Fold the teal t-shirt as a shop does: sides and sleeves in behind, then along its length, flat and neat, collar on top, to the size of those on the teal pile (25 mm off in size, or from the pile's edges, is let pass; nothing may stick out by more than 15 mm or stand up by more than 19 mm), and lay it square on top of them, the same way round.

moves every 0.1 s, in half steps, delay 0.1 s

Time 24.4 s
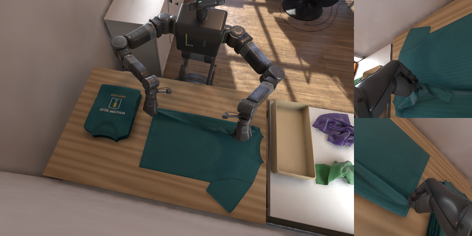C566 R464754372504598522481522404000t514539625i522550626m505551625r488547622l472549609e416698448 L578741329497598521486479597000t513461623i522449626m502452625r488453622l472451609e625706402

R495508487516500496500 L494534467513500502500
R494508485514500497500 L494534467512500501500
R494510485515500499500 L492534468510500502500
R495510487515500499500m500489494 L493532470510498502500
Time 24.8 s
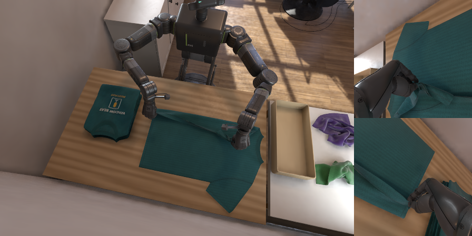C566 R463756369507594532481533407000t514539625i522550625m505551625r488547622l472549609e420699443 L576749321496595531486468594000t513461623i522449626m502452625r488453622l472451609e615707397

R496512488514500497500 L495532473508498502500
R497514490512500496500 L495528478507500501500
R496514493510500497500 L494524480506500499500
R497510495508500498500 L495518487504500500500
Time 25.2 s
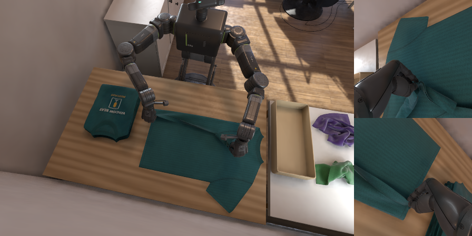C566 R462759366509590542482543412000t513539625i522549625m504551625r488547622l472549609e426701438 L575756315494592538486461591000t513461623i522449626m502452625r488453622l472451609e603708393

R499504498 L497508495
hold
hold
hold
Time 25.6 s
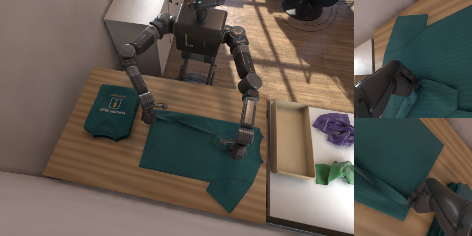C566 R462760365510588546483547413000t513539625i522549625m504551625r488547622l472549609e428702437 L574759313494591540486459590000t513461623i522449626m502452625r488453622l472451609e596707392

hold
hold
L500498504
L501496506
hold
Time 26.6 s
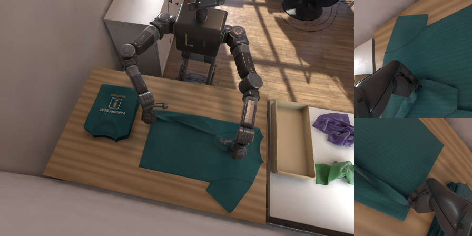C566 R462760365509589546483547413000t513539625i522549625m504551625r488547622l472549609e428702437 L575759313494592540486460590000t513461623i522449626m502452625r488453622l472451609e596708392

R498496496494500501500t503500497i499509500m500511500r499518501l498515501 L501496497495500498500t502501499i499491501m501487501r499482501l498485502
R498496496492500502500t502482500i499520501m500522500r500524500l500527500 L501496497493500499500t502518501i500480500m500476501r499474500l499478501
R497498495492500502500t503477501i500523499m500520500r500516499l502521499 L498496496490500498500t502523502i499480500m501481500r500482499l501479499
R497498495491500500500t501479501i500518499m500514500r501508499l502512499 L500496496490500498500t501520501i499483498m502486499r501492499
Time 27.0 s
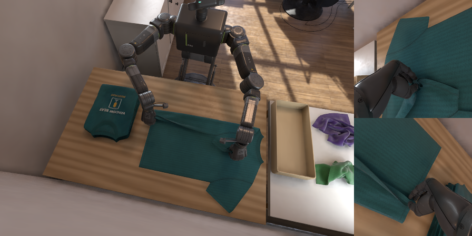C566 R461760364508591541482542411017t515532624i521563626m504566625r487567623l471569610e427702437 L575759312495593535486464592018t515468624i522437626m503435626r487432623l470433611e598708393

R499496494489500501500t500492500i500508499r500506499l501504499 L502496495490500498500t500508500i499492499r501496499l502493499
R500496496490500503500m500501500 L502496495490500498500i500497500m500497500
R498498496490500503500i500499500 L501496497490500498500t500499500r500497500
R498498496491500500500 L501498497493500499500
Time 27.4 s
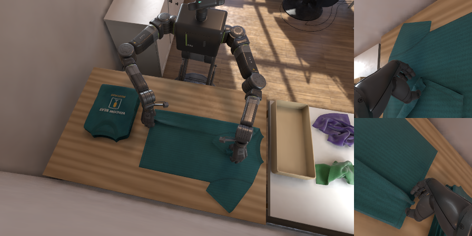C566 R461760362507593535482536408041t515519624i521575625m504575625r487574621l472576609e426701438 L575759310496596529486471595041t515482624i521425625m504426625r488426621l473423609e602709393

R498498496494500501500 L501498497493500499500
R499498498494500501500 L499496498495500498500
R500498500
L501496502
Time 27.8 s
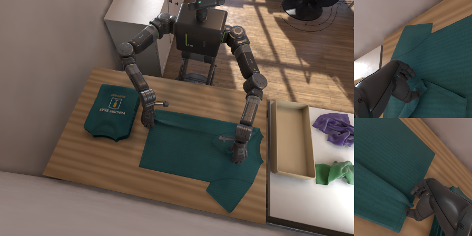C566 R461760361506595530481531407040t515519624i521574625m504574625r487575621l472577609e425702439 L575759309497597524485475596040t515481624i521425626m504426625r487425622l473423609e604710394

L501496502498500501500
R499498503
hold
hold
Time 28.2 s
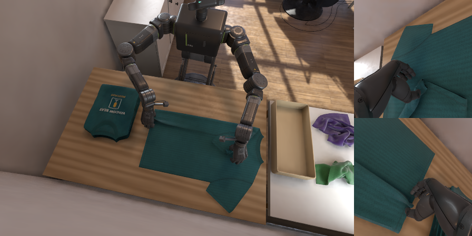C566 R461760361506595530481531407040t515519624i521574625m504574625r487575621l472577609e424702439 L576759308496597524485476596040t515481624i521425626m504426625r487425622l473423609e604710394

hold
hold
R501496502
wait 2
R499498503
hold
R498498505494500501500 L497496511495500498500e516498505
R498496510484500504500 L494496523485500497500e551504516
R500494513476500506500 L493498533478500496500
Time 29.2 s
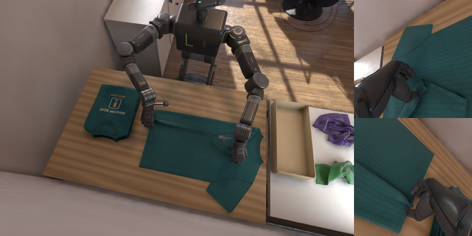C566 R460760361505597525481525405040t515519624i521574625m504574625r487575621l472577609e422701441 L575759310498598519485481597040t515481624i521425626m504426625r487425622l473423609e610710395

R500496513473500505500 L494500535476500497500
R498496510472500503500 L493500526478500496500
R499498507473500505500 L496502518478500496500
R498500505475500504500 L497504511478500498500
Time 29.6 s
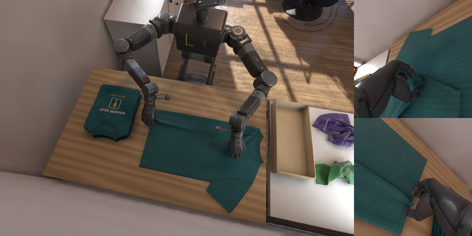C566 R460760362502600507480508402040t515519624i521574625m504574625r487575621l472577609e417702446 L574759314500600503485497599040t515481624i521425626m504426625r487425622l473423609e619712399

R500502504479500502500 L500504504481500499500
R499502503481500503500 L502504499486500499500
R499502498482500505500 L505504497487500498500
R497502495484500504500e497504504 L508502494488500499500
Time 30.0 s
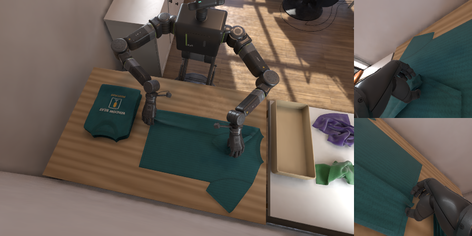C566 R460760362498600492480491402040t515519624i521574625m504574625r487575621l472577609e414704450 L574761314502599490485510598040t515481624i521425626m504426625r487425622l473423609e624715402

R498502492489500501500 L509500491493500499500
R497498490 L509498486
R498498488498500501500 L509498484497500499500
R497498486498500501500 L513496482
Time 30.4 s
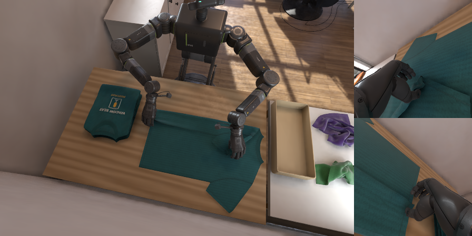C566 R460761359497599485481485403040t515519624i521574625m504574625r487575621l472577609e414705450 L577761311502599486485515598040t515481624i521425626m504426625r487425622l473423609e625715403

R497498486497500499500 L515496481497500499500
R497498486496500500500 L512496480
R495496487 L512496480497500499500
R496498484 L513496482497500499500
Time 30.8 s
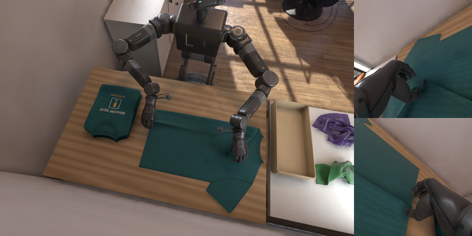C566 R459761356497599483481483403040t515519624i521574625m504574625r487575621l472577609e415705449 L579761307503599484485516598040t515481624i521425626m504426625r487425622l473423609e623715402

R496496484 L515496481
R496498484 L515496481
R493496483 L513496482
R496498484 L512496480
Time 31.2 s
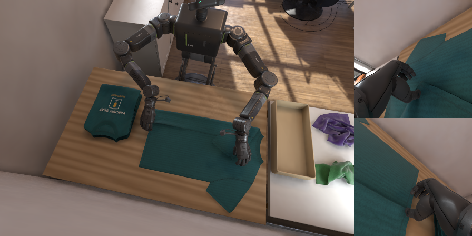C566 R458761352497599483481483403040t515519624i521574625m504574625r487575621l472577609e417705447 L583761302503599483485517597040t515481624i521425626m504426625r487425622l473423609e622715401

R497496486 L513496482
R495496487 L508494485
R496492488500498500500 L504492486498502501500
R499484489500496500500 L502484487498506501500
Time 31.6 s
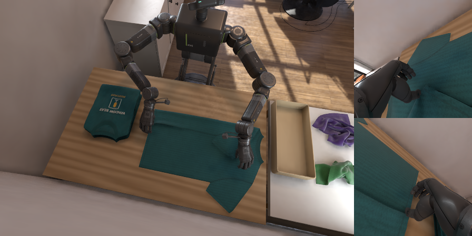C566 R457761348497599483481483403040t515519624i521574625m504574625r487575621l472577609e418705445 L585761298503599483485517597040t515481624i521425626m504426625r487425622l473423609e619715400

R500472491498492501500 L503470489499508498500
R499460494498490501500 L502458490499508498500e492476493
R500452496500492500500 L499452494500508500500
R502450495502492499500 L497450499503508501500
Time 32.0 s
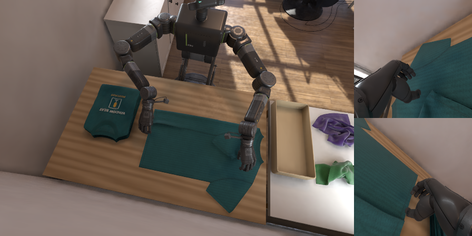C566 R457753346497598483487483402040t515519624i521574625m504574625r487575621l472577609e419701445 L585753295502598483492517598040t515481624i521425626m504426625r487425622l473423609e618711399

R503454494504490498500 L492452506504508500500
R507456492506488499500 L485456515504506500500
R510456493509488500500 L476456524507504501500
R511454492507488501500 L469454535509504500500
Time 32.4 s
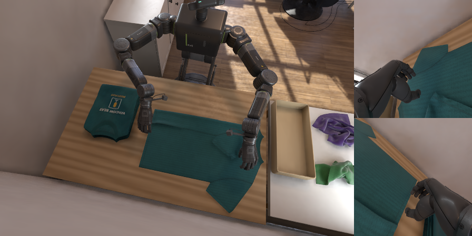C566 R459745344499599486494486401040t515519624i521574625m504574625r487575621l472577609e420698444 L583745296501599486496514599040t515481624i521425626m504426625r487425622l473423609e618708398

R514456493506488499500 L463452545509506500500
R512464493506492499500 L469462539
R506482499 L483482520
hold
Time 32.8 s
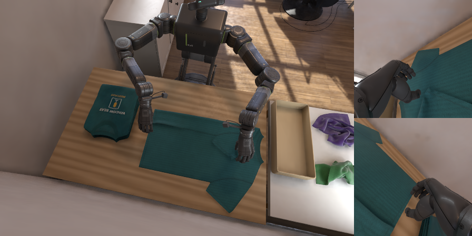C566 R462737342500600491501491400040t515519624i521574625m504574625r487575621l472577609e423694441 L577737304501600490499510600040t515481624i521425626m504426625r487425622l473423609e619704399

hold
hold
R499496503 L500496504
hold
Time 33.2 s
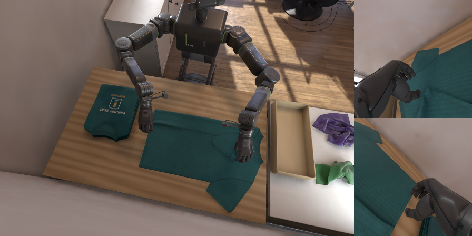C566 R462737342500600491501491400040t515519624i521574625m504574625r487575621l472577609e423694441 L576737304500600491499509600040t515481624i521425626m504426625r487425622l473423609e619704399

hold
R498496501
hold
hold
hold
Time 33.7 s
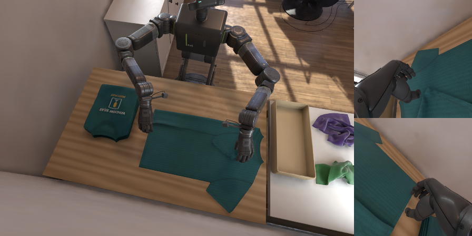C566 R461737342500600491501491400040t515519624i521574625m504574625r487575621l472577609e424693441 L576737304500600491499509600040t515481624i521425626m504426625r487425622l473423609e619704399

B503501498
B512504492
B524508483
B535511475
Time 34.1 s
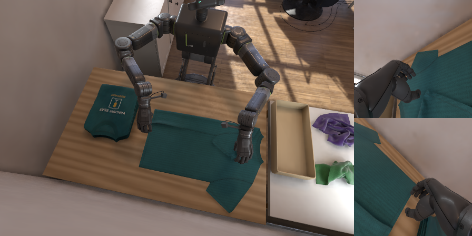C566 R459736341500600491499491400040t515519624i521574625m504574625r487575621l472577609e423693440 L574736301500600490500510600040t515481624i521425626m504426625r487425622l473423609e618704396

B544514469
B549516466
B552516464
L500494504500500500500 B549515466
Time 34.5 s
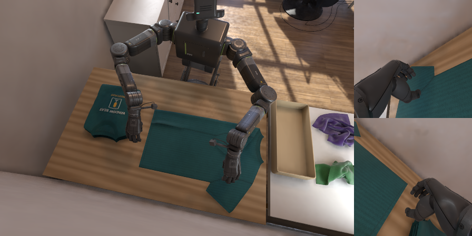C566 R445737327499600492490492401040t515519624i521574625m504574625r487575621l472577609e419694431 L555738277499600491510509599040t515481624i521425626m504426625r487425622l473423609e609705370

B543513470
B535511475
B525508482
B512504491
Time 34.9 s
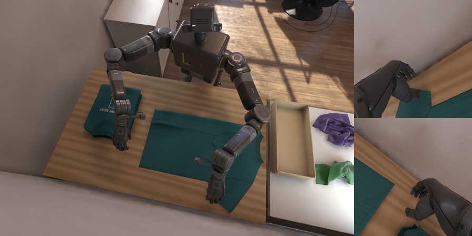C566 R431737317498600492481492402040t515519624i521574625m504574625r487575621l472577609e413693422 L536738257499600491518509598040t515481624i521425626m504426625r487425622l473423609e597704344

hold
hold
hold
hold
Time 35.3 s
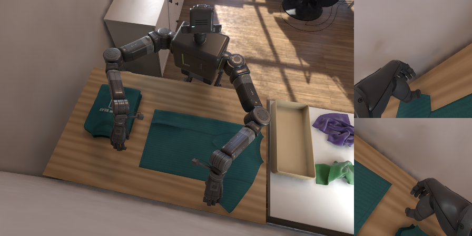C566 R429736317498600491481491402040t515519624i521574625m504574625r487575621l472577609e412693421 L534736257498600491519509598040t515481624i521425626m504426625r487425622l473423609e596704340

hold
hold
hold
hold
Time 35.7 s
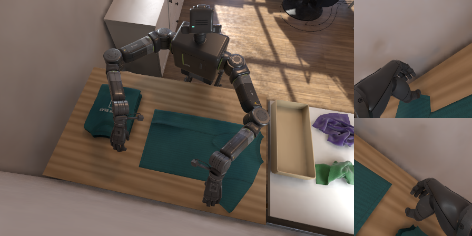C566 R429737316498600492481492402040t515519624i521574625m504574625r487575621l472577609e412694421 L534738256499600491519509598040t515481624i521425626m504426625r487425622l473423609e595704340

hold
R511500492t500501500m500499500r500499500l500498500 L516498496t500499500i500502500m500501500r500501500
R523504479502500499500t500504500i500496500m500496500r500496500l500496500 L535500488502500499500t500497500r500504500l500504500
R533508473 L551504485t500487498i500507499m500503500
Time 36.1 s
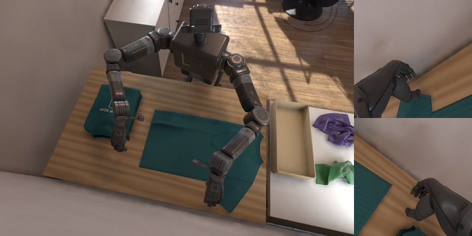C566 R431737315499600492480492402040t515519624i521574625m504574625r487574621l472576609e413693420 L536737255499600491519509598039t516480624i521426626m504426625r487426622l473423609e595704340

R534512471503500501500i500499500m500499500 L554506483503500501500t499500500i500501500m501500500
R536516470504500500500t500511498i500496499m500497499 L559512483504500500500t500491499i500507499m500503500
R537520467t500501500i500500501m500499500 L558516481t500504501i500499500m500502500l500501500
R535526468502500499500t500507499i500496500m500497500 L556524482504500498500t500496500i500503500
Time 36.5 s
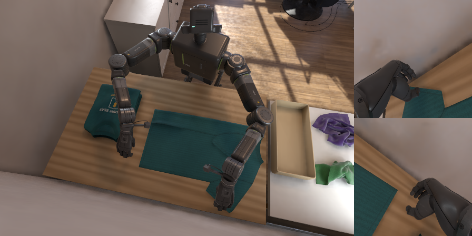C566 R438740308499600495481495402028t515527623i521570625m504570625r487571621l472573609e420694412 L548740251499600494519506598028t515473624i521432625m504429625r487429622l473427609e599705341

R533530469504500498500t500495501i500501501m500501501 L556528482504500498500t500505501i500497501
R528532472504500500500m500501500 L551530482504500500500
R525534475 L547532482i500498500
R521536480502500499500 L537534485502500499500t500501500
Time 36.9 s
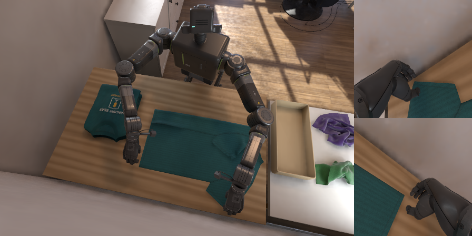C566 R445748301499600498481498402031t515524624i521570626m504570625r487571621l472573609e429698404 L560747246499600497519503598031t515476624i521430626m504430625r487429622l473427609e601708341

R517538484 L531536486502502499500
R513540486502500499500 L524540490502500499500
R511538490 L520542491502500499500
R508536494 L514538493502500499500
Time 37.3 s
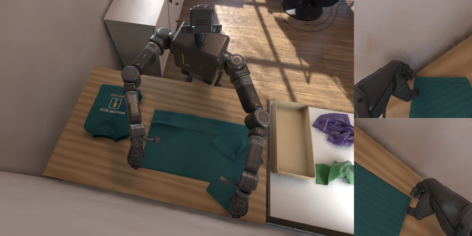C566 R449758297500600500481500402032t515523624i521570626m504570625r487571621l472573609e437704399 L567757242500600499520501598032t515476624i521430625m504430625r487429622l473427609e598711341

R503530496500500500500 L512532496
R500516500 L504516500
hold
R500496504
